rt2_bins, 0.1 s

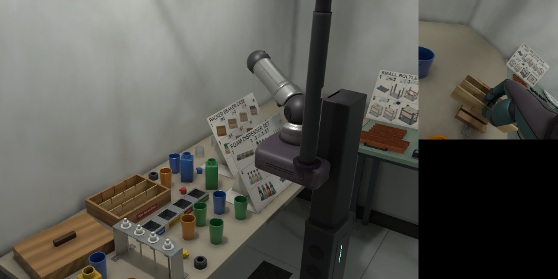R 335 -549 102, 1 -12 -99, 8 -99 12, 0, tips 15 39 124, 24 54 125, 7 53 125, -9 41 57, -21 41 52. Base. Camera -637 1313 1026, 59 -68 -43, -76 -65 0

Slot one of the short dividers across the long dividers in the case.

0 130 132 147 128 128 129 254 128 128 128 128 128 128 128 128 128 128 128 128 128 128 128 128 128 128
